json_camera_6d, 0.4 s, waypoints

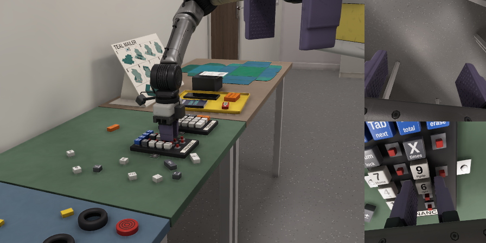R -38 38 1125, 4 94 33, 39 -32 86, 26. L 117 -101 432, 3 94 33, -38 -29 88, 94. Camera 1207, -4 -94 -33
{"right": {"position": [-0.038, 0.038, 1.125], "rotation": [-0.920, -0.099, 0.379, 0.390, -0.318, 0.864], "gripper": 0.026}, "left": {"position": [0.117, -0.101, 0.432], "rotation": [-0.924, 0.157, -0.349, -0.381, -0.295, 0.876], "gripper": 0.094}}

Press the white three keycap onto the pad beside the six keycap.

{"right": {"position": [-0.043, 0.023, 1.119], "rotation": [-0.917, -0.100, 0.387, 0.397, -0.317, 0.861], "gripper": 0.026}, "left": {"position": [0.118, -0.101, 0.432], "rotation": [-0.924, 0.157, -0.348, -0.381, -0.295, 0.877], "gripper": 0.094}}
